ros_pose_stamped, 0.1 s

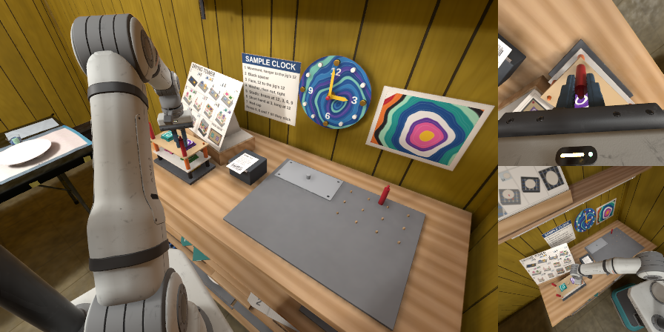R 352 542 184, 1 1 -100, -89 45 0, 16. Camera 114 -206 660, 46 63 -63, 79 -61 -4
pose: {position: {x: 0.3525, y: 0.5415, z: 0.1843}, orientation: {x: -0.525, y: 0.851, z: 0.003, w: 0.005}}
gripper: {position: 0.0161}

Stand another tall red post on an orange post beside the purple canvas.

pose: {position: {x: 0.3524, y: 0.5407, z: 0.1841}, orientation: {x: -0.525, y: 0.851, z: 0.001, w: -0.001}}
gripper: {position: 0.0003}
